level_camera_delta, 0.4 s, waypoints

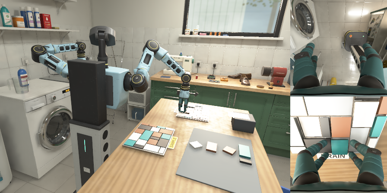R 284 488 1201, 0 100 0, -35 0 -94, 53, tips 19 -34 131, 19 35 131, -19 35 131, -19 -35 131. L -505 323 1475, -1 100 0, 94 1 -35, 112, tips 19 66 131, 19 -66 131, -19 -66 131, -19 66 131. Base. Camera 522, 1 32 95, 100 -3 0

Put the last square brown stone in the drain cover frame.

R496506490500500500501t500501500i500500500m500500500r500501500 L500499498500500500500 B500500500
